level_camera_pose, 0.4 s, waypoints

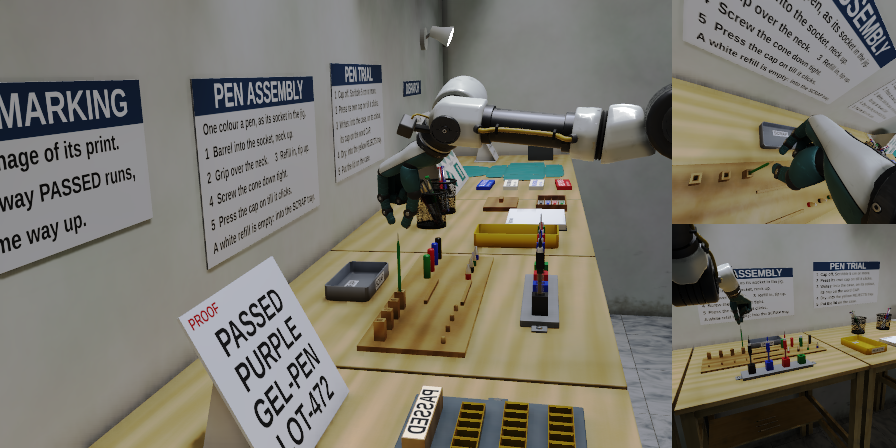R 94 228 1151, -5 100 6, -69 -8 72, 7, tips 15 31 124, 15 62 125, 7 44 74, -10 40 66, -22 39 60. Base. Camera 394, -1 20 98, 100 5 0
R523557538495600506431492572007t500500500i500500500m500500500r500500500l500500500 B500500500

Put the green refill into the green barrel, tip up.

R523559538494600506432492572007i500501501
